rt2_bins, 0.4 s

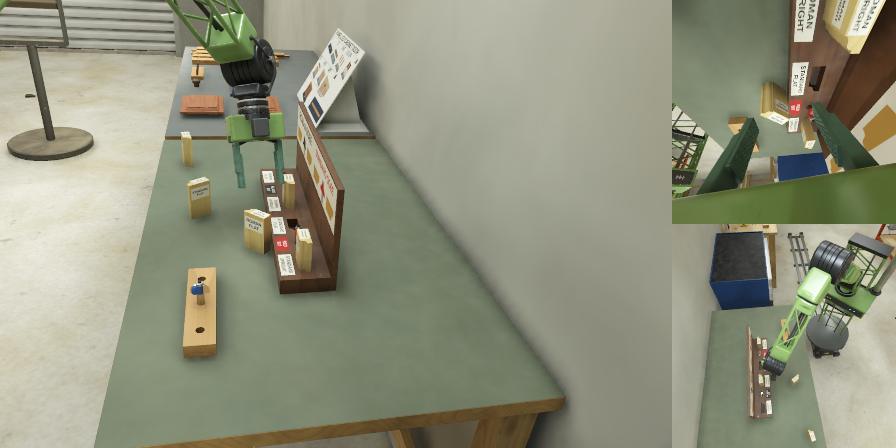R 885 -59 128, -23 -34 -91, 85 -52 -2, 72. Camera 136 -706 601, 74 45 -49, 55 -83 7

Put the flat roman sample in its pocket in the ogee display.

0 111 124 126 131 127 69 79
